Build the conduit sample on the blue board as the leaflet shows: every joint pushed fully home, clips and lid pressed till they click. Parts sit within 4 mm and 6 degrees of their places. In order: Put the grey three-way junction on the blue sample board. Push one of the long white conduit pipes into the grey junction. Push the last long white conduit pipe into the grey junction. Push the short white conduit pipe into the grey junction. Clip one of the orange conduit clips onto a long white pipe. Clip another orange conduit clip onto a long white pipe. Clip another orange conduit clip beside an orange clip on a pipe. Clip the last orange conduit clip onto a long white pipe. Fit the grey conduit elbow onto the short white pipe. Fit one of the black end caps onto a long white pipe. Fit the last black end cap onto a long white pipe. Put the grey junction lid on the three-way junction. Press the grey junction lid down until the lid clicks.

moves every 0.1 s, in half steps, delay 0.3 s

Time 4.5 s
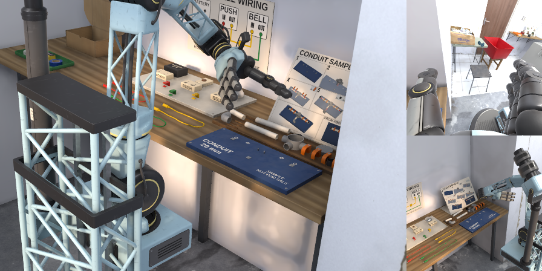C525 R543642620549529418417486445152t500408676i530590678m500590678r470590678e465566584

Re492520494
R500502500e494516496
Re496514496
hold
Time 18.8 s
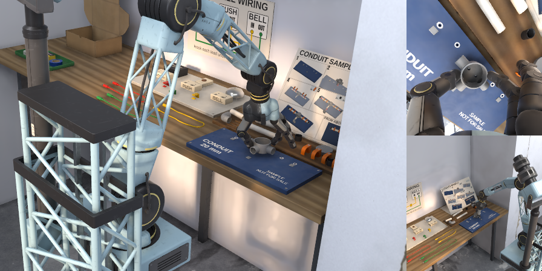C525 R557711688514596525599484506054t500460676i530596676m500537678r470596676e483580597

R500506500
hold
R500506500
hold
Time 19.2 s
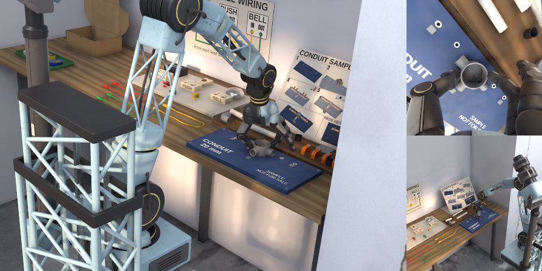C525 R557713688514596525599484505054t500460676i530596676m500537678r470596676e484581598

R500500500
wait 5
R500500500t500507499i500499500r500499500
R500498500t500503500m500494499
Rt500499500i500501500m500500501r500501500
Ri500501500m500501500r500501500
hold
R500498500t500499500m500501500
R500490500t500498500m500502500
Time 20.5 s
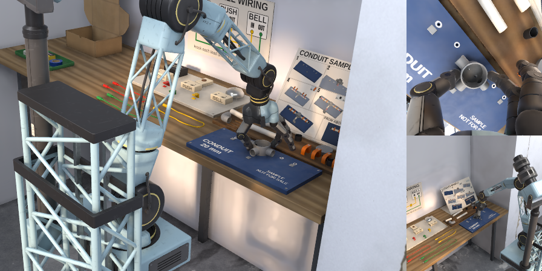C525 R557713688514596525599484505055t500459676i530595676m500538678r470595676e484581598

R500480498t500494500i500505497m500506500r500505497
R500468498i500515491r500515491
R500462500t500496500i500517490r500517490
R500474500i500518488r500518488
Ri500514490r500514490
